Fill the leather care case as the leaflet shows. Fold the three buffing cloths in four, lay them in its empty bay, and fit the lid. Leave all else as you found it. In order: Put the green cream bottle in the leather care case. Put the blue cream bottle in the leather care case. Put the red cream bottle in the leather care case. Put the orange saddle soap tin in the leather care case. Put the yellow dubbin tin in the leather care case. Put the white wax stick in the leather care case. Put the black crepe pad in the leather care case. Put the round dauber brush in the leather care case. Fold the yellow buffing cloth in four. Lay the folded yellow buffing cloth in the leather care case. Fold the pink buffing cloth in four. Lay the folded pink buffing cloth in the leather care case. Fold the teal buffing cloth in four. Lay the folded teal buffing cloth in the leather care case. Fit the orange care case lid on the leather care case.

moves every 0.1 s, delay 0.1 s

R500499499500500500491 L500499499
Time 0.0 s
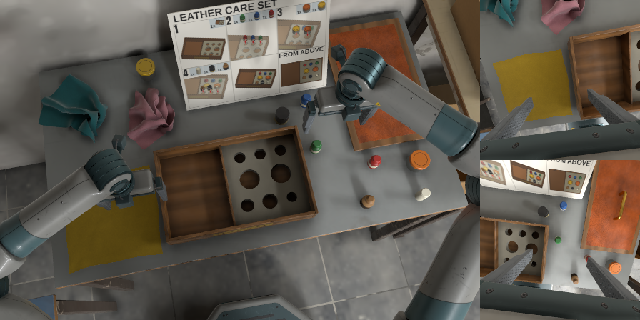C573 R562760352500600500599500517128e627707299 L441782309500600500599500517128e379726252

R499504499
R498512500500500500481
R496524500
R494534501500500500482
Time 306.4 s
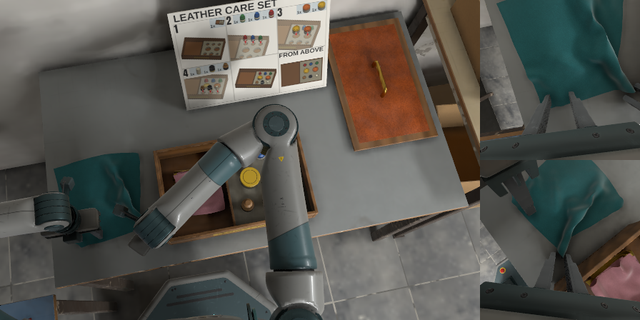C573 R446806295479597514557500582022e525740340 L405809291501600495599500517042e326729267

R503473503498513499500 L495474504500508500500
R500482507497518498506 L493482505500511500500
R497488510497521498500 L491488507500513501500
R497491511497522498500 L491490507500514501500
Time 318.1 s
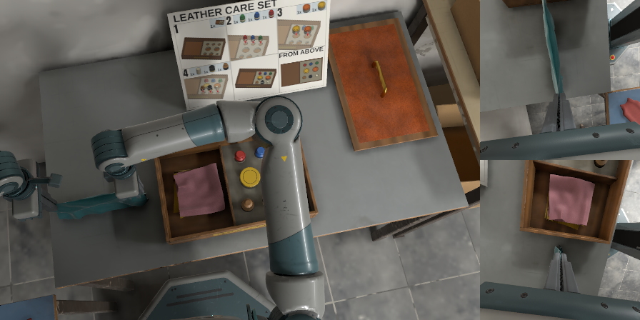C573 R441788319502600491521491403002e523726338 L387788308502600492520492402003e322730260

R496518522490500498500 L496518522490500498500
R496518522490500498500 L495518522490500499500
R496518522490500498500 L496518522490500499500e514506525
R496519522490500498500 L496518522490500498500e515506525
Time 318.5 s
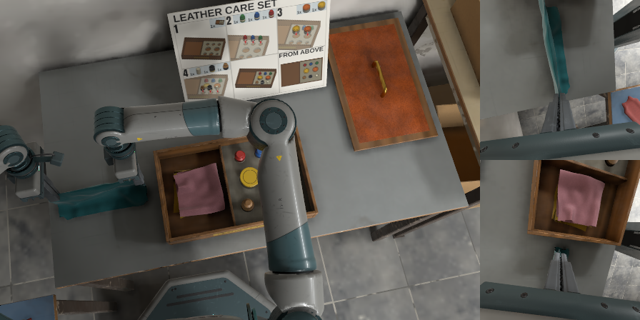C573 R439794326505598479520478404002e520734339 L385795315504598479520479404003e325733268

R496518522490500498500 L496517522490500498500e516509526
R497518522490500498500 L496517522489500498500
R496517522490500498500 L496517523489500498500
R496517523490500498500 L495516524490500499500
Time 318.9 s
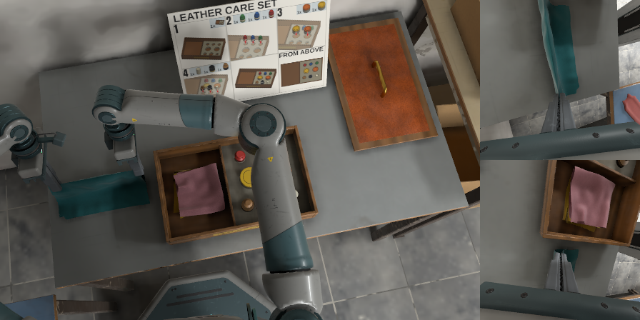C573 R437801334508594467519466408002e515741339 L383801323507594467519466408003e331736277

R496515523490500498500 L496515523490500499500
R496514522491500499500 L496513522491500499500
R497512520492500499500 L496511520492500499500
R498509516494500499500 L497509516494500499500e519505520
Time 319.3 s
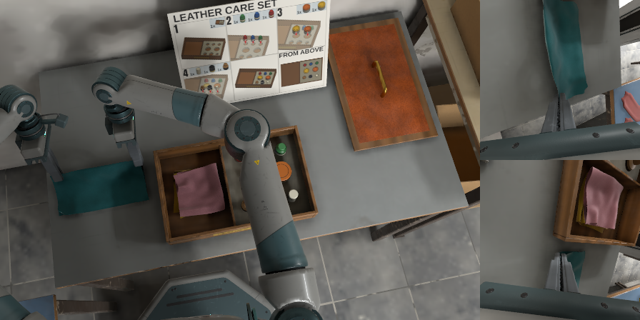C573 R435806342509589456518455413002e506747337 L381806331510589456518455413003e338740286

R499506511496500499500 L498506511496500500500e517501518
R499503506 L499503507498500500500e512498512
R501502502499500500500
R501500500
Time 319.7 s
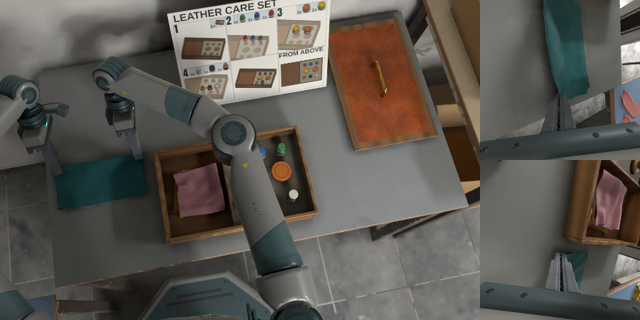C573 R435808346510587451518450415002e502749336 L380809335510587451518450415003e341740289

L501499499
hold
hold
R501498499500500500518 L501498499500500500518
hold
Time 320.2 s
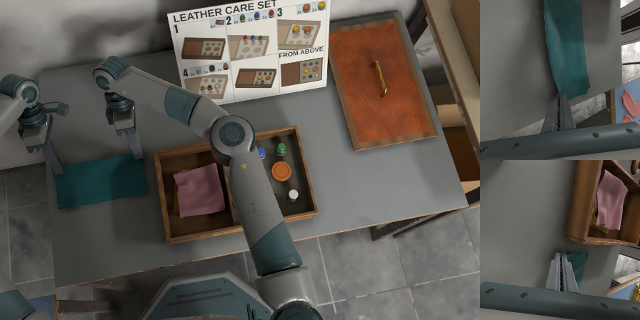C573 R434809346510587451518450415002e501749336 L380809335510587452518450415003e341740290

hold
hold
hold
R500491503e490491497 L500490504e507493506
R499482508500500500504e484483494 L499482509500500500504e511484508
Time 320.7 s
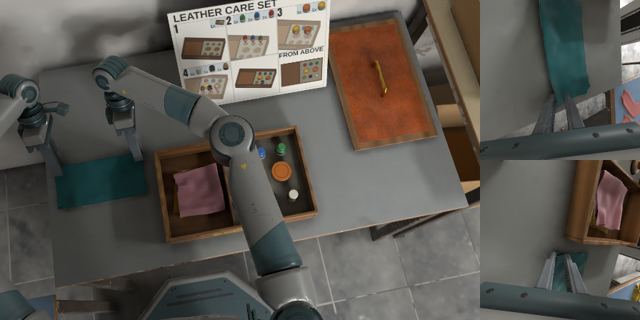C573 R434808346510586451518450415020e501749336 L380808335510587451518450415021e341740290

R498471514e476478491 L499471513e516477512
R497467517500498501500 L499466514501498501500e517471510
R496472513501494503500 L501471508503494502500e508472501
R496481507501490505500 L503480500506489504503e496479492
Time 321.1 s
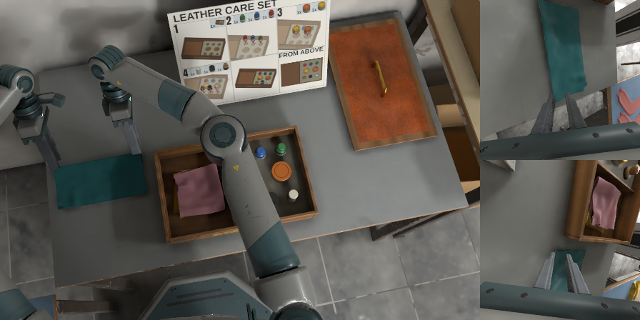C573 R433800352510586451519450416024e493741333 L380800340511587452519451415025e345730292

R496489501502487507500 L505488492508485505500
R496494497501486507503 L506493488509483505500
R497496496501486508500 L506494487509483505500
R497497496501486508500 L506495486508483505504
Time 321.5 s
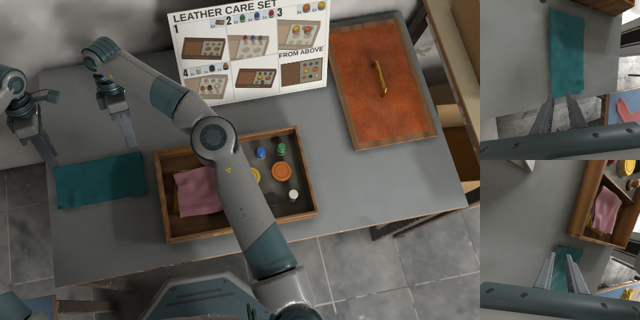C573 R431796352511588453535453419027e492739332 L381796338513591462536460416028e339725284

R497497497501486508500 L506495486508483505500
R496497496501485508503 L506495486508483505500
R495497496501485508500 L506495486509483505500e485490477
R495497496502485508500 L505495486509483505503
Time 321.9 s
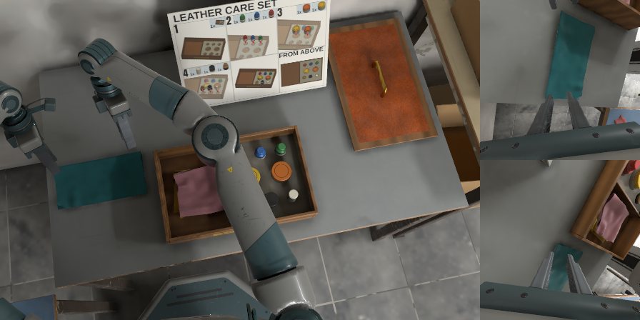C573 R430795352510589456552457426030e492739332 L382795333513596473554471421032e333722275

R496497496502486508500 L506495485509483505500
R496497497501486508500 L505495485508483505500
R496497497501486508500 L505495485508483505500
R495497497501486508503 L505494486508483505504
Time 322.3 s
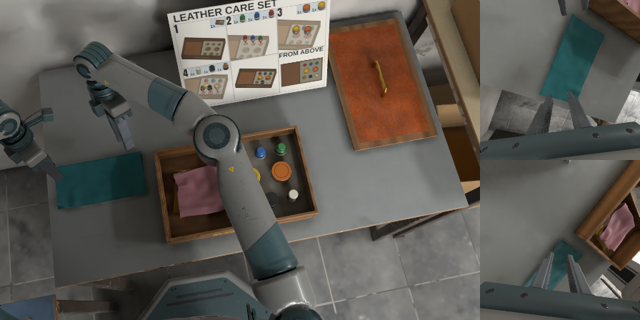C573 R428795351509591459568464436030e493738332 L384793329511598486571482431035e329719267

R496497496501486507500 L505494486509483505500
R496497496501486507505 L505494486509483505500
R495497496501486508500 L506496487508483505500
R493499496501485508500 L508497488508483504504e498491490
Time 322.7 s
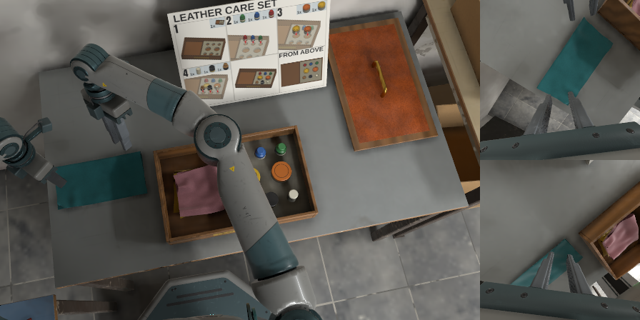C573 R426794350508592461580471448034e494738332 L385792324506600498584494446039e326717261

R491501495501484508500 L511499491507483503500
R489504493502483507500 L515501493506483501500
R486505492502482507500 L519504495505483500500
R484507492502482507500 L522507497504482500504
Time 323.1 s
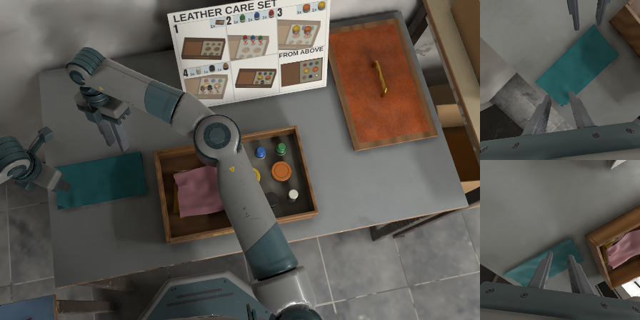C573 R422795348507593464591479464035e492738332 L389792322502600507593500464043e326714260

R483508492502482507503 L523508499504482500500
R483509492502482507500 L525508499504482499503
R483509492502482506500 L524508500505482499500
R483508491502481506500 L524508499505482499500
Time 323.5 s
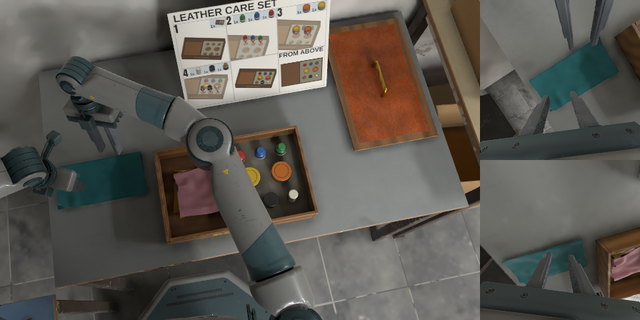C573 R416798346507594467598487484038e487740330 L397795322500599512599502484050e330713265

R483508491502481506500 L524508499505482499500e515493518
R483508491502482507500 L524507500504483499504e517492519
R484508492502483507500 L523507500504484499500
R486507493502485506500 L520506499504485499500
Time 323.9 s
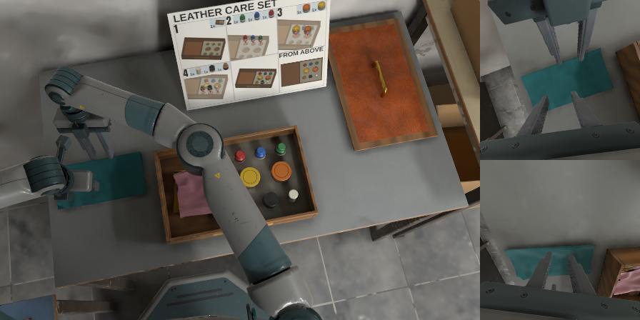C573 R410801343507595470600494505038e483742327 L404798322498599517600501505054e335710271

R489505494501488504500 L516505499503488499500
R492504496501491503500 L512503499502491499500
R495502497 L508502499
R498501498500497502500 L505501499501497500500
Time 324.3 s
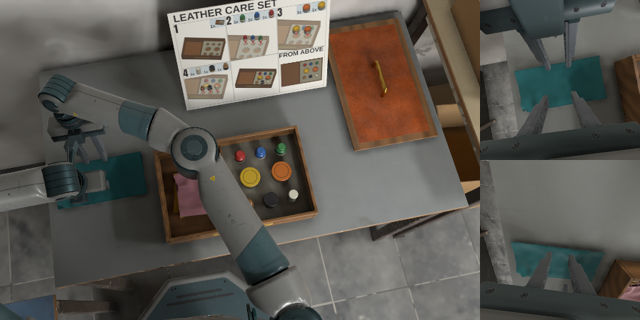C573 R406803342507596472598499519038e480743326 L409800322496598520598500519054e339709275

R500499499500499501500
R501499499
hold
hold
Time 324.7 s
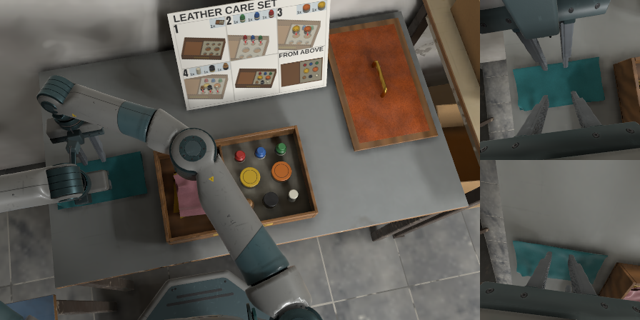C573 R406803342506596472598500521038e480743326 L410800322496598521598500521054e339709276

R501511498
R501521497
R502523497
R502517498
R501510498
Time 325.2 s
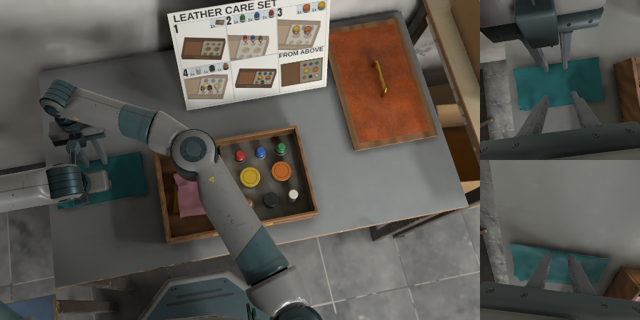C573 R406809341506596472598500521038e480746326 L410800322496598521598500521054e339709276

R501506498
R501503499
hold
hold
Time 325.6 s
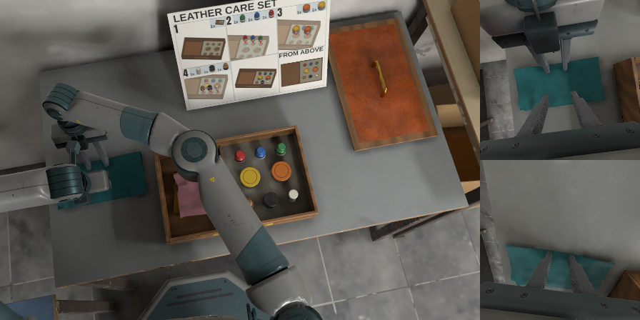C573 R406811341506596473598500521038e480748326 L410800322496598521598500521054e339709276

R501501499500500500495
hold
hold
hold
R502501499500500500493
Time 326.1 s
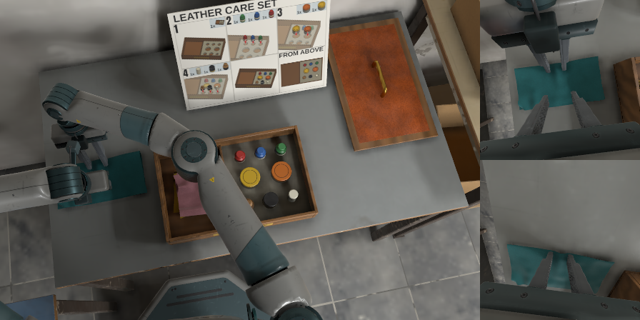C573 R406811341506596473598500521034e480748326 L410800322496598521598500521054e339709276

hold
R502501499500500500494
hold
R501501499500500500494
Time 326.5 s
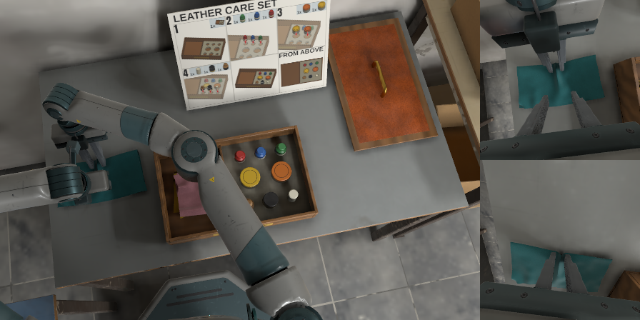C573 R406811341506596473598500521021e480748326 L410800322496598521598500521054e339709276

hold
R501501498500500500492
R501501499500500500492
hold
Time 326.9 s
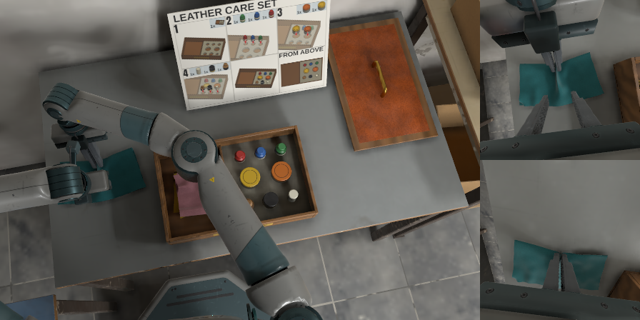C573 R406811341506596472598500521006e480748326 L410800322496598521598500521054e339709276

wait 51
R501497498
R501493498
R501487499
R502483499 L501498499
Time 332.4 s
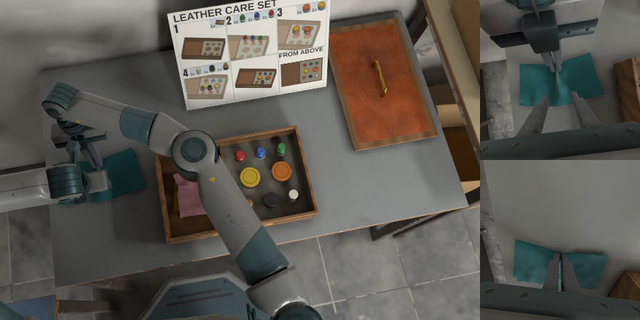C573 R405811341506596472598500521005e480747326 L410800322496598520598500521054e339709276

R502484499
R501487499
R501492499
hold
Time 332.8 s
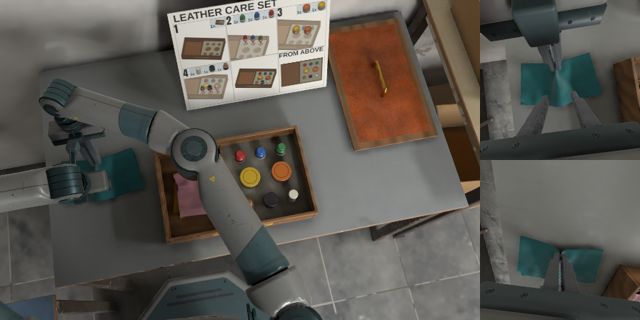C573 R406806341506596472598500521005e480744326 L410800322496598521598500521054e339709275

hold
hold
L501510499
L501520499
L501526499
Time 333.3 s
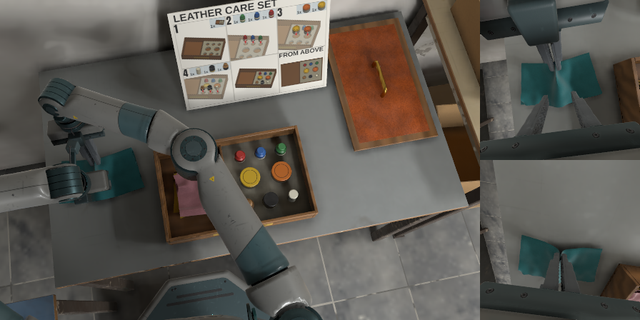C573 R406805341506596472598500521005e480744326 L410802322496598521598500521054e339711277

L501525499
L501519499
L501513499e501507505
L501509500
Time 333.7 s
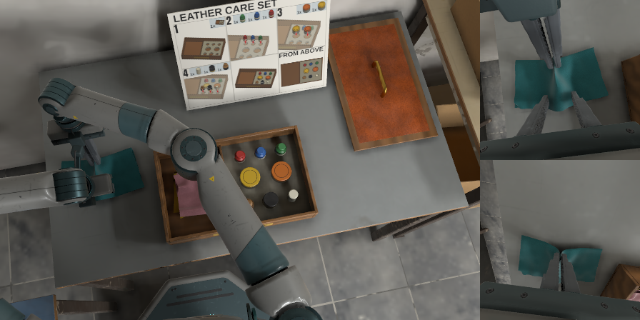C573 R406805341506596472598500521005e480744326 L410810322496598520598500521054e339715279

L501506499
hold
hold
hold
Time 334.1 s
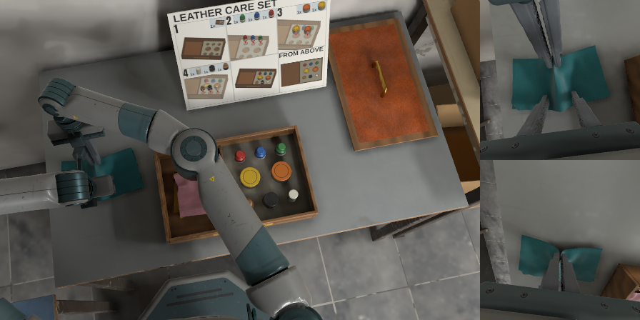C573 R406805341506596472598500521005e480744326 L410811322496598521598500521053e339715280

L501502499500500500493
hold
hold
hold
L501502499500500500494
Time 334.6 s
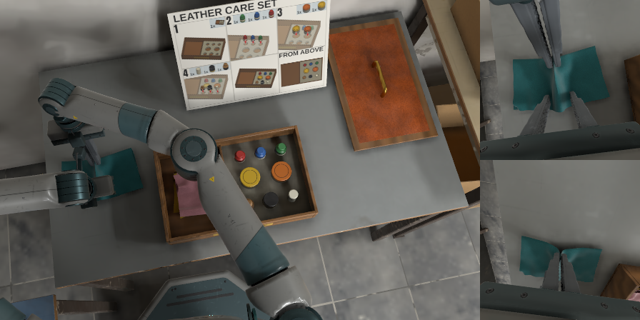C573 R406805341506596472598500521005e480744326 L410811322496598521598500521047e339715280

hold
hold
hold
L501502500499501500494
hold
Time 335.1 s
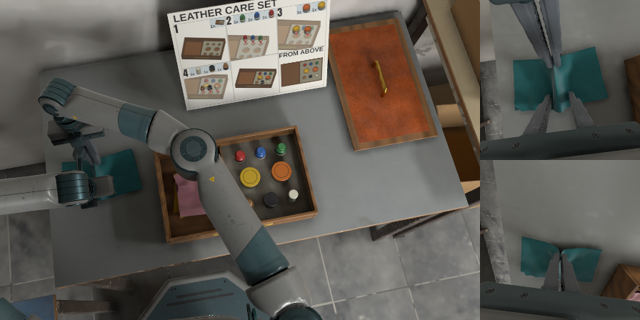C573 R406805341506596472598500521005e480744326 L410811322496598521598500521035e339715280

L501502500500500500500
L500502499
L500502499500500500494
L500502499500500500500
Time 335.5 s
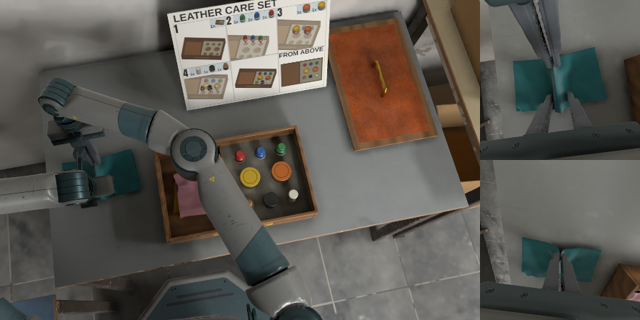C573 R406805341506596472598500521005e480744326 L410811322496598521598500520029e339715279

hold
hold
L501502499500500500494
hold
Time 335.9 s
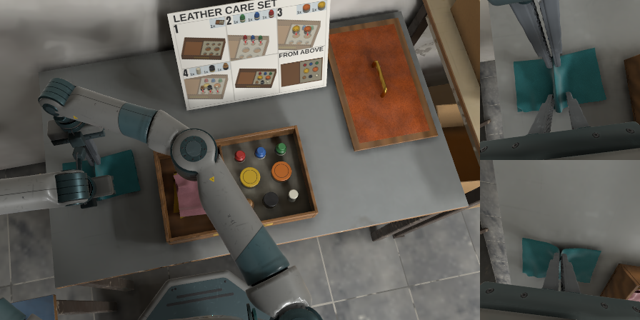C573 R406805341506596472598500521005e480744326 L410811322496598521598500520024e339715279

hold
hold
L501502499500500500491
hold
